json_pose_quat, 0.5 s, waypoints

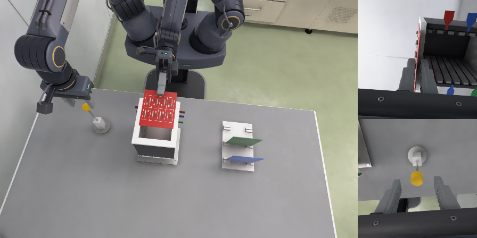R 525 -249 1072, 0 0 -100, 0 -100 0, 50. L 466 -19 1078, 100 0 0, 0 0 -100, 7. Base. Camera 796 41 1665, -39 1 -92, -9 99 4
{"right": {"position": [0.525, -0.249, 1.072], "rotation": [0.001, -1.000, -0.001, 0.002], "gripper": 0.050}, "left": {"position": [0.466, -0.019, 1.078], "rotation": [0.501, -0.499, 0.501, -0.500], "gripper": 0.007}, "base": [0.000, 0.000, 0.000]}

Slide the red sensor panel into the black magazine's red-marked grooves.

{"left": {"position": [0.458, -0.019, 1.081], "gripper": 0.000}}
